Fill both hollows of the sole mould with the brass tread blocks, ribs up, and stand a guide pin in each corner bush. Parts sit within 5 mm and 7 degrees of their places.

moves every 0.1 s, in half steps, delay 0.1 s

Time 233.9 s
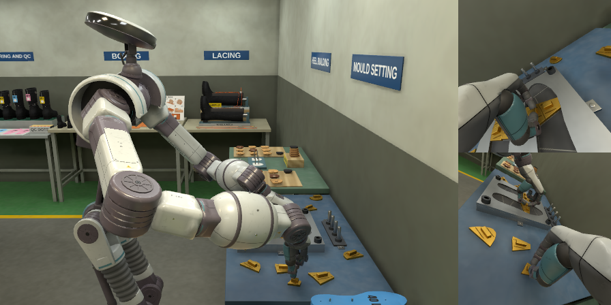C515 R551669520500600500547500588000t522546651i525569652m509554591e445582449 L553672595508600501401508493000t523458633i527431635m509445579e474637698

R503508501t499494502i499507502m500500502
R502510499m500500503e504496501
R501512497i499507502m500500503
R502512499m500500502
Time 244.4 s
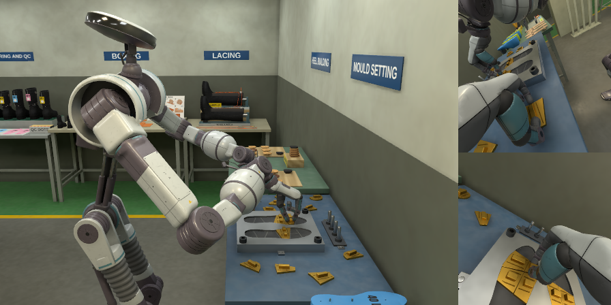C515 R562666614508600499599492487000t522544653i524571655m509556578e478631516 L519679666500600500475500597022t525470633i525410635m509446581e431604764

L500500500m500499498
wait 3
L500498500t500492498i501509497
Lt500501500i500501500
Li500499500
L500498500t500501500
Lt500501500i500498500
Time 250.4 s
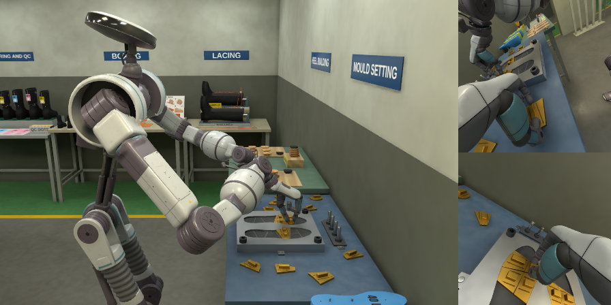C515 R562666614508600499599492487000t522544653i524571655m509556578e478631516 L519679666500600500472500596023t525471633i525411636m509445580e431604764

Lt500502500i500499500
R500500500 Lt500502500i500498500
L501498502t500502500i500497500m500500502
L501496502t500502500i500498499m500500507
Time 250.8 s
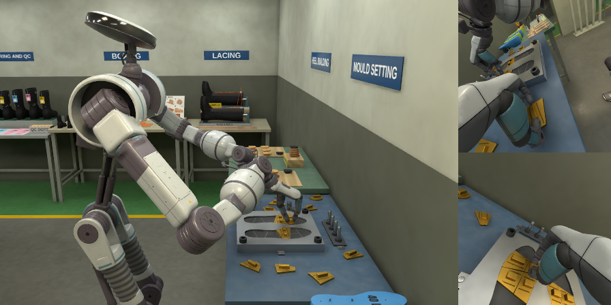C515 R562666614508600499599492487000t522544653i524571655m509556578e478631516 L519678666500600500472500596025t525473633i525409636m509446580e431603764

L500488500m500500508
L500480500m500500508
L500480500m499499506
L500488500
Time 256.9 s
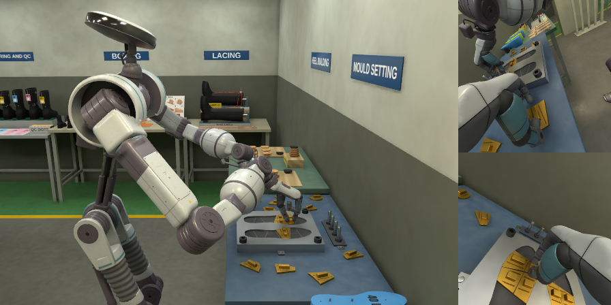C515 R562666614508600499599492487000t522544653i524571655m509556578e478631516 L519676666500600500471500596024t524472633i525411635m509446592e430603765

L500512500t500499500i500502500m499500500
L500512500t500501501i500498501m500500501
L500512500t500503501m500500502
L500508500
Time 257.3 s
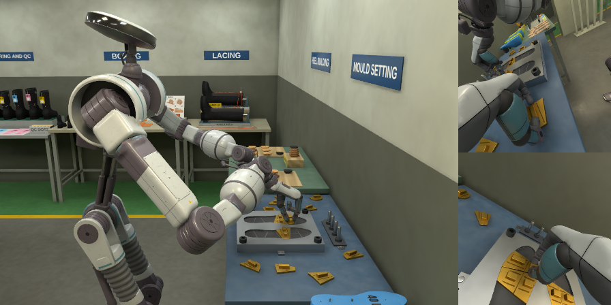C515 R562666614508600499599492487000t522544653i524571655m509556578e478631516 L519678666500600500472500596021t524471633i525412635m508446592e430604764

hold
Lt500498500i500501500
Lt500495500i500505501
hold
Lt500501500i501505501
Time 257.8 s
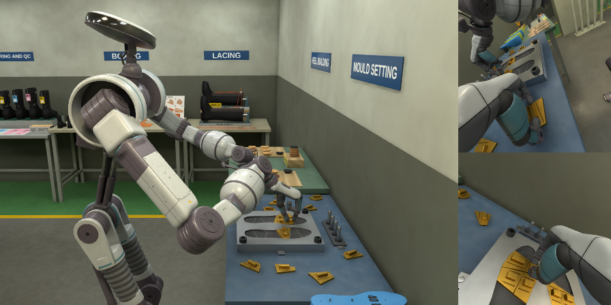C515 R562666614508600499599492487000t522544653i524571655m509556578e478631516 L519679666500600500471500596018t524469634i525416635m509446593e430604764

Lt500501499i500501500
Lt500494498i501506498m500500498
L499504503t501486495i502511495m500501496
Lt502482494i503515494
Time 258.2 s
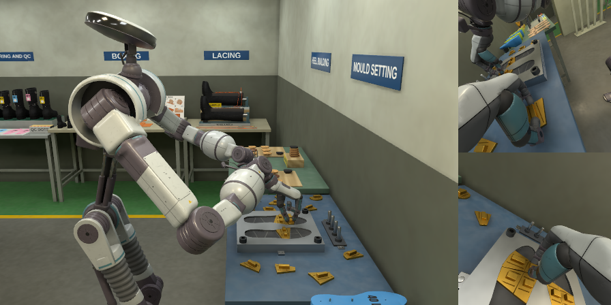C515 R562666614508600499599492487000t522544653i524571655m509556578e478631516 L518679666500600500471500596017t524469633i526418634m509446591e430604764

L500502500m500500496
Lt502483494i502516494m500500496
Lm500500496
Lm500500496
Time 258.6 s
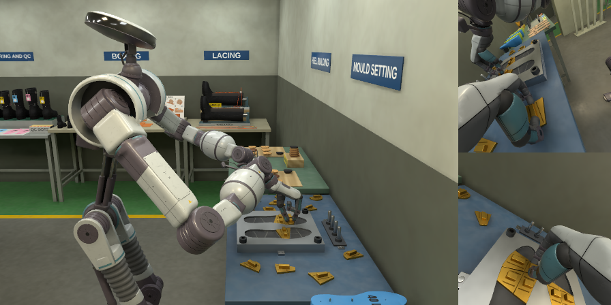C515 R562666614508600499599492487000t522544653i524571655m509556578e478631516 L518679666500600500471500596016t524468633i526417635m509446586e430604764

hold
Rt502509497i502489496 Lm500500496
Rt501503499i501496499
R500498500t500499500i500501500
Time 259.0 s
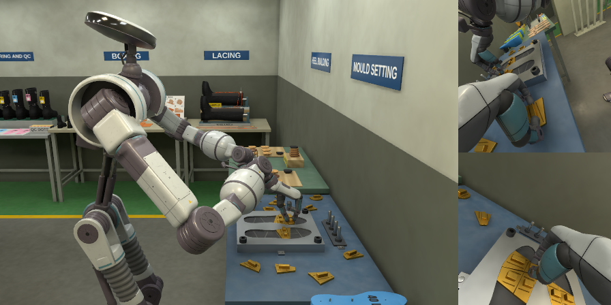C515 R562666614508600499599492487000t522543653i524571655m509556578e478631516 L519679666500600500471500596016t524468633i526417635m509446581e430604764

Lm500499498
Rt500499500
Ri500501500
R500498500t500497500i499503500 L500502500m500499499
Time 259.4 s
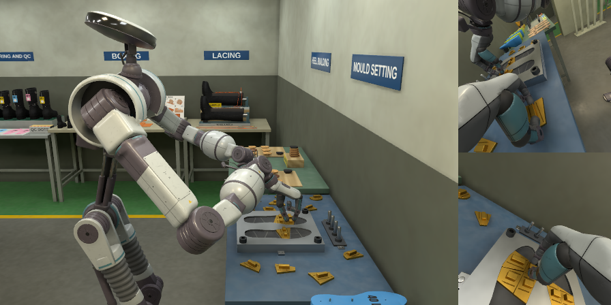C515 R562665614509600499599491487002t521542653i524573655m509556578e478631516 L519679666500600500471500596016t524468633i526417635m509445579e430604764

R500496500t500496500i499506500m500498503 L500494500
R500492500t500497500i499504500m500500505 L501482497
R501482497500496500500t500499500m500499510 L505456485500502500500
R502476489500488500500 L509434467498504501500
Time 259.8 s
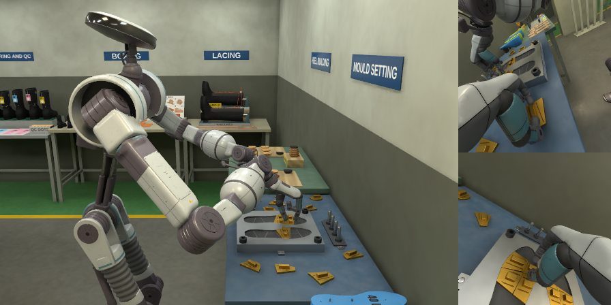C515 R562664614509600499599491488007t521539653i523578655m509555584e478631516 L519675665500600500472500596017t524468633i526417635m509444579e431603764

R503482473500470500500m500501505 L517430435496508499500
R506492458501450502500m500500503 L524442405496510499500
R509500442501436504500m500500503e485442391 L531466383494514502500
R511498435501428504500e485426386 L535484377492514503500
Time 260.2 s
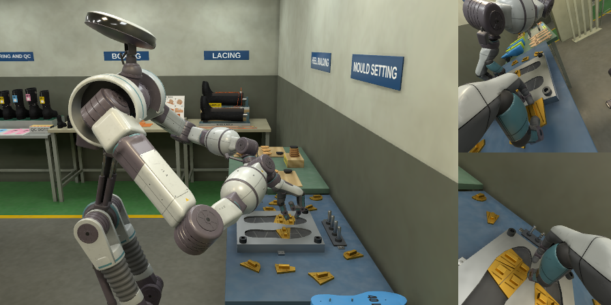C515 R563661607508600501598492521007t521539653i523578655m509555590e477623500 L524663647500600496479503598017t524468633i526417635m509444579e443610756

R508500432501424504500m500500502e486420395 L534498375492514503500
R508498433503424503500m500500502 L534500380494514500500
R508498440503430503500 L530500387494514500500
R508498444503436503500e510422450 L529500396494512502500
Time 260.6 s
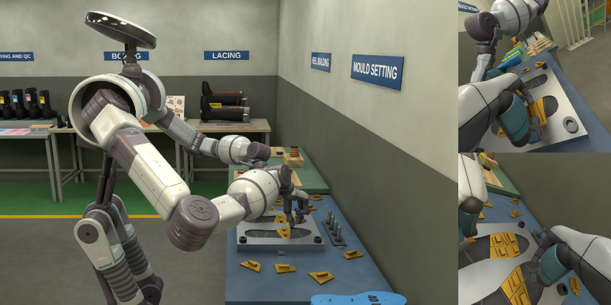C515 R565661593505600503573494568007t521539653i523578655m509555593e475607482 L531663621498600492490508599017t524468633i526417635m509444579e460622737

R508498446501438504500e515432465 L528500401492510503500
R512498445501438504500e514454480 L527500403492510501500
R509502448501438504500e514478497 L525500404494512500500
R510498445501436502500 L525500408496512501500
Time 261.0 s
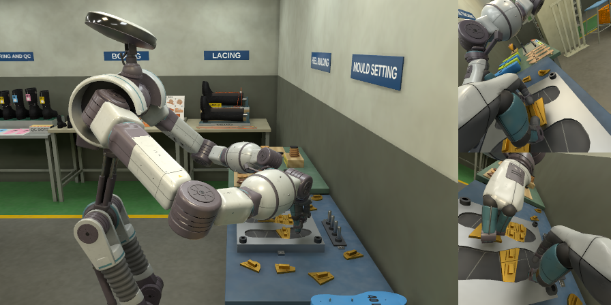C515 R567661582502600504537495593007t521539653i523578655m509555593e478597477 L536663600495599488498512599017t524468633i526417635m509444579e472628719

R510496444501432502500 L525500415494510502500
R508500440499428503500 L516510437
R508500440499424503500 L509516465497502499500
R508498440498424501500e548484545 L504512488
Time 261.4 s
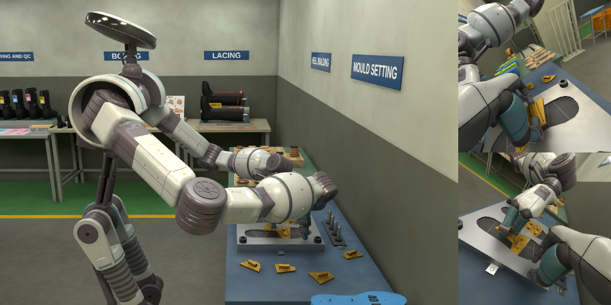C515 R568661569500600505486496599007t521539653i523578655m509555593e483596482 L540665586493599486503514599017t524468633i526417635m509444579e478630707

R508498440496422501500e553478549
R510498437496422501500e555474553
R508502438496422501500e554466551
R510500437496424501500e551462548 L500498500
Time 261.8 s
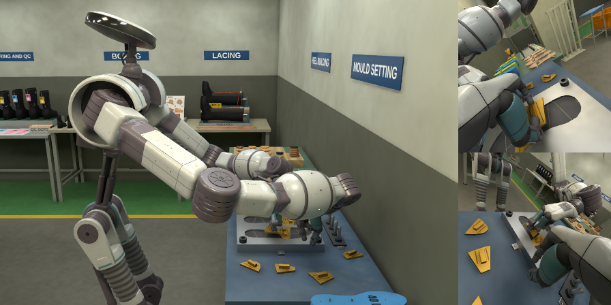C515 R570661557499600504436497576007t521539653i523578655m509555593e493591491 L540666586494599485503515599017t524468633i526417635m509444579e478630706

R510498437496424499500e545468548
R507502436496422499500e536476542
R508498438496422499500e531472534
R508506438496422499500e530460523
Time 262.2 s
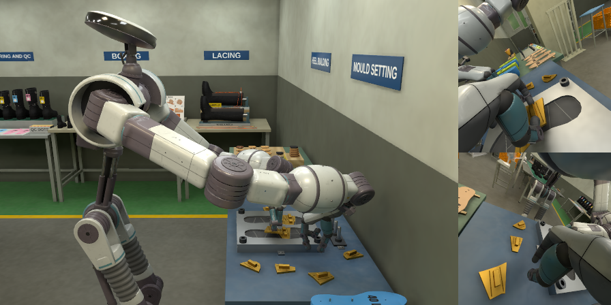C515 R572661543499600502405499531007t521539653i523578655m509555593e500585499 L540666586494599485503515599017t524468633i526417635m509444579e478630706

R508516438496424499500e522462515
R508524440496430499500e513474508
R505532447497438499500e508484504
R504528463497456499500e505484502
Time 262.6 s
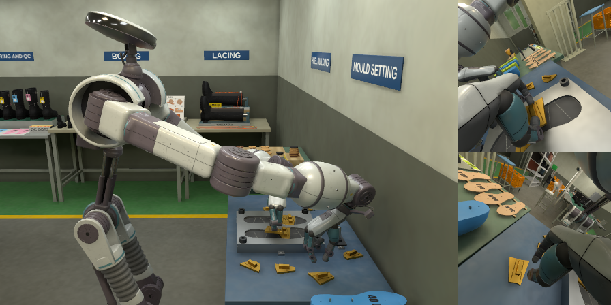C515 R574666531499600501402500481007t521539653i523578655m509555593e503579500 L540666586494599485503515599017t524468633i526417635m509444579e478630706

R503514480497474499500e505482502
R500510494e505490502
R499506498
hold
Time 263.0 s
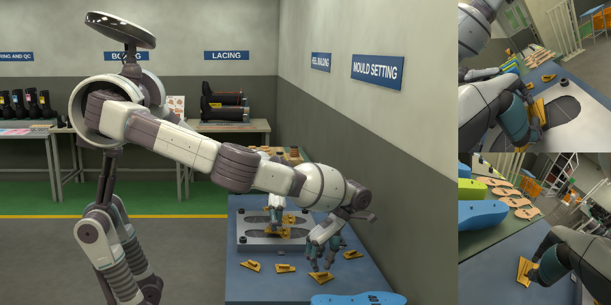C515 R574669528500600500405500470007t521539653i523578655m509555593e504577501 L540666586494599485503515599017t524468633i526417635m509444579e478630706

hold
hold
hold
Ri500501500
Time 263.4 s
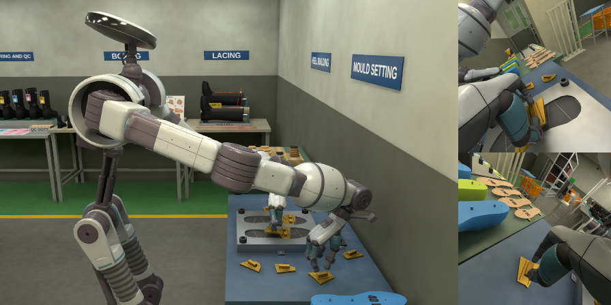C515 R574668528500600500405500470007t521539653i523578655m509555593e504577500 L540666586494599485503515599017t524468633i526417635m509444579e478630706

Rt500491502i499512502
Rt499473503i498530502
Rt500458500i498543498
Rt501459496i500535496
Rt501472495i500523495
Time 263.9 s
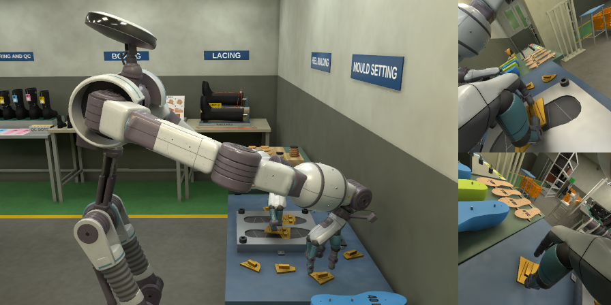C515 R574668528500600500405500470058t521506656i521614656m509555593e504577501 L540666586494599485503515599017t524468633i526417635m509444579e478630706

hold
Rt500495499i500504499
hold
hold
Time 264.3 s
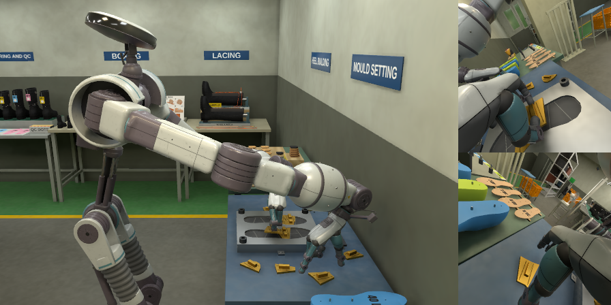C515 R574668528500600500405500470086t521486652i521630653m509555593e504577501 L540666586494599485503515599017t524468633i526417635m509444579e478630706

hold
Rt500508502i500498501 L500500500500502500500
R500502500t500511502i500494502 L500502500500506500500
Rt500513501i500491502 L498504501500508500500
Rt500512500i500490501 L497506499500506500500
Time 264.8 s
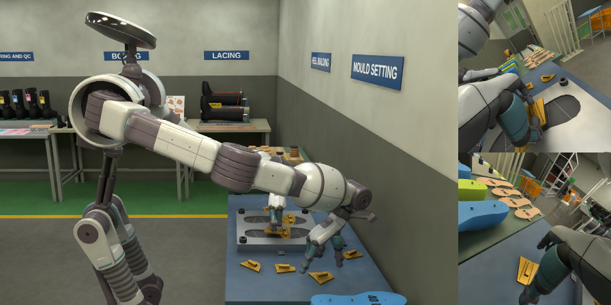C515 R574669528500600500405500470072t522497654i522623655m509555593e504577501 L540667586493599485506515599017t524468633i526417635m509444579e479630706

Rt500510500i500490500 L499508498
Rt500509500i500491500 L500510500
Rt500509499i500490500 L500510500i503517492
Rt500509493i499490498 L500510500
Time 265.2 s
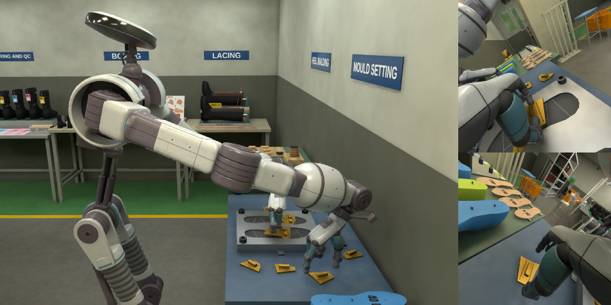C515 R574669528500600500405500470053t522509653i522610655m509555593e504577501 L540669586493599486507515599017t524468633i526417635m509444579e478631705

Rt501511487i500490493 L500508500
Rt502509484i501490488 L501504504
Ri503491484 L503500508
Rt501505492i503492487 L505498507
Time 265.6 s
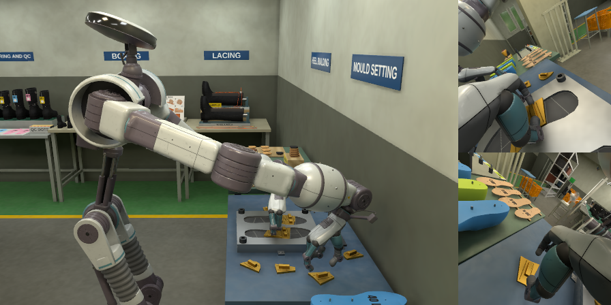C515 R574669528500600500405500470033t524522637i523595642m509555593e504577501 L541670587493599486507515599017t524468633i526417635m509444579e478631705

Ri501497493 L504498505502500499500
Rt500501498i500501501 L501500502508500497500
Rt500503498i500499500m500500498 L498502501511500494500
Rt500499500m500499500 L497502499513500493500
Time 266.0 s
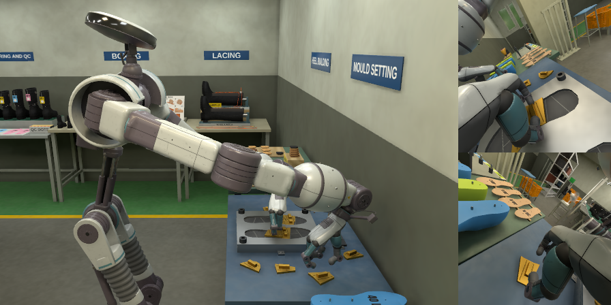C515 R574669528500600500405500470028t524525633i524592637m509555593e504577501 L541671587495599490507511599017t525468633i526417635m509444579e479630705

Rt500499502i500500499 L497502499513500493500
Rt500500501i500499499m500500501 L499502498511500494500
Rt500501500 L499504498509500495500e510488499
L500504500
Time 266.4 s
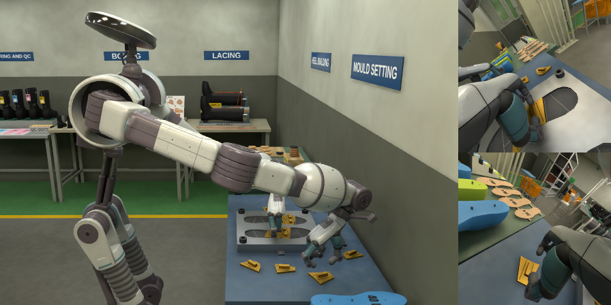C515 R574669528500600500405500470027t524525634i525591635m509554593e504577501 L541672587499600498507503600017t525468633i526417635m509444579e481628704

L500502500
R498502501
hold
L500502500
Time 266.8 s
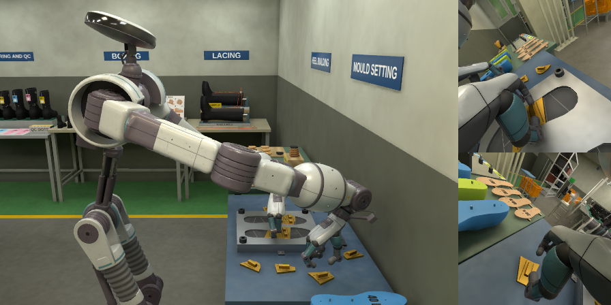C515 R574669528500600500405500470026t524526634i525590635m509554593e504577501 L541672587500600498507502600017t524468633i526417635m509444579e481628704

hold
Lt501489496i502512495
Lt500497499i500503499
L500500500t500501500i500499500
hold
Lt500502500
Li500499500
L500498500t500504500i499497500
L500494500t500507500i499493500m500501505
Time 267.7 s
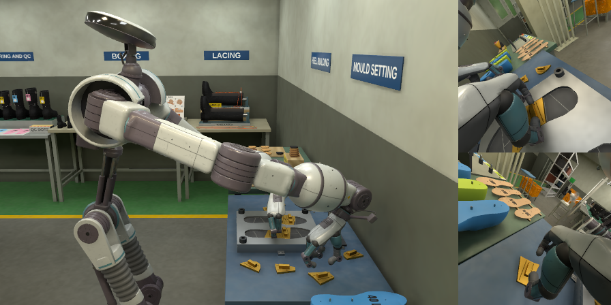C515 R574669528500600500405500470026t524526634i525590635m509554593e504577501 L541672587500600498507502600021t524471633i525414635m509444579e481628704

L501488502500502500500t500505500m500500507
L501480504t500501500i500497500m500499509
L501476515500510500500m500500508
L501482540500526500500i500501500m500501506
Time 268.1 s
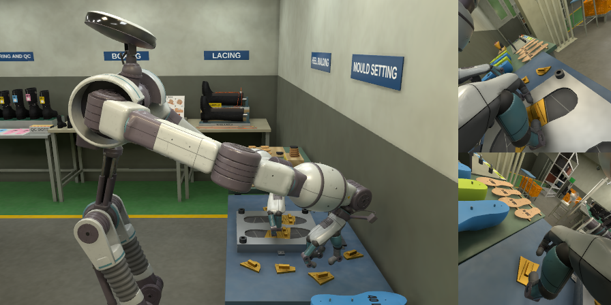C515 R574669528500600500405500470026t524526634i525590635m509554593e504577501 L541668588500600498511502599028t524475633i525409635m509445588e482626705

L506490570502544499500m500501504
L508498599503560501500
L509500616501572502500
L508500624501578502500m500500501
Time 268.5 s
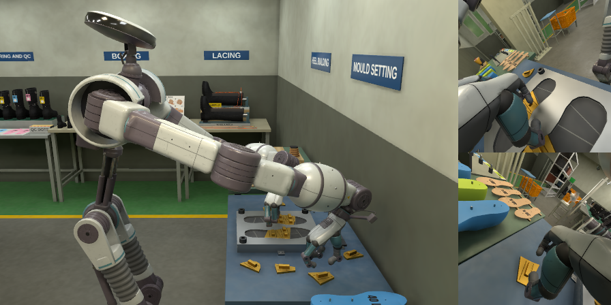C515 R574669528500600500405500470026t524526634i525590635m509554593e504577501 L542667607500600498549501587026t524474633i525410635m509446592e485619711

L508500624503580501500
L508500624504580501500
L508500624505580502500e528444524
L506508625505580502500e536416536
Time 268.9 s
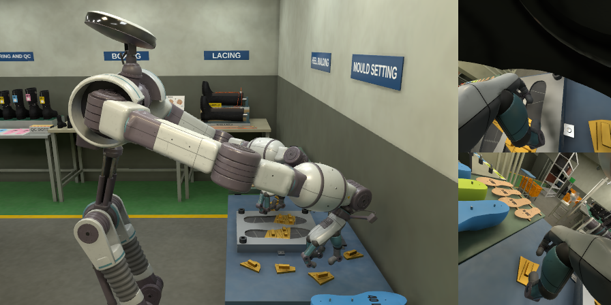C515 R574669528500600500405500470026t524526634i525590635m509554593e504577501 L543667633500600499589500546026t524474633i525410635m509446593e489610717

L507518623503578501500e538398542
L508528612503570501500e534402535
L506530594503558501500e521432522
L504524560503538501500e508468512
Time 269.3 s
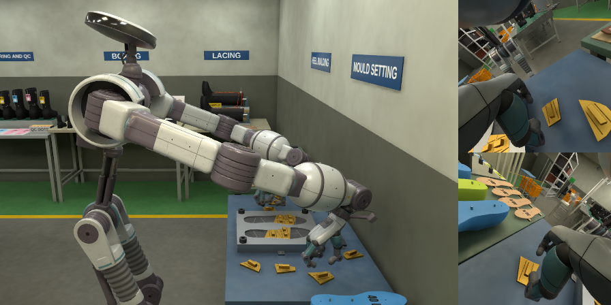C515 R574669528500600500405500470026t524526634i525590635m509554593e504577501 L545673656500600499600500497026t524474633i525410635m509446593e495592725

L502512531502518499500
L500506511504506499500
hold
hold
